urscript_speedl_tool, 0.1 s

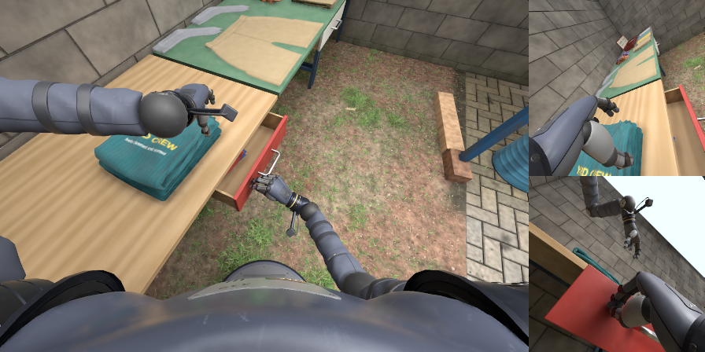R -40 649 337, -85 31 43, -27 -95 14, 0, tips 14 40 124, 23 47 124, 6 49 124, -9 41 60, -21 40 54. L -151 388 410, -1 95 31, 1 31 -95, 80, tips 15 1 124, 24 -94 125, 6 -94 125, -10 -40 66, -21 -39 59. Base. Head 0 60. Camera 1380, 0 87 50, 100 0 0

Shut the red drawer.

speedl(in_tool([-0.002, 0.023, 0.080, 0.00, 0.00, 0.00]), a=5) # right
rq_move(255) # right
set_thumb([0.000, 0.000, 0.000]) # right
set_index([0.000, 0.000, 0.000]) # right
set_middle([0.000, 0.000, 0.000]) # right
set_ring([0.000, 0.000, 0.000]) # right
set_little([0.000, 0.000, 0.000]) # right
speedl(in_tool([0.000, 0.000, 0.000, 0.00, 0.00, 0.00]), a=5) # left
rq_move(44) # left
set_thumb([0.000, 0.000, 0.000]) # left
set_index([0.000, 0.000, 0.000]) # left
set_middle([0.000, 0.000, 0.000]) # left
set_ring([0.000, 0.000, 0.000]) # left
set_little([0.000, 0.000, 0.000]) # left
set_base([0.000, 0.000, 0.00])
set_head([0.00, 0.00])
